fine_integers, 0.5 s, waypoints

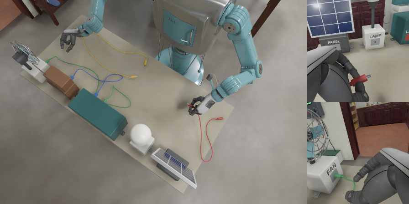R 582 -454 866, 79 0 -62, 0 -100 1, 12, tips 15 28 124, 15 67 126, 7 44 74. L 473 284 859, 10 -56 -82, -98 -21 3, 1, tips 18 -35 105, 19 -57 107, 7 -45 63. Base. Camera 859 312 1841, -29 -18 -94, -57 82 1
58201,-45428,86635,28202,68,13760,1215,1480,2807,12428,1512,6661,12589,668,4383,7377,47279,28383,85900,20877,-16712,6272,105,1804,-3482,10514,1860,-5663,10679,651,-4511,6302,0,0,0

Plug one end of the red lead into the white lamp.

58243,-45484,86690,28205,73,13768,1232,1428,2831,12454,1493,6696,12590,665,4389,7395,53819,23984,84890,26028,-10270,7709,35,1903,-4522,10025,2097,-4524,10092,655,-4445,6290,-9,3,0
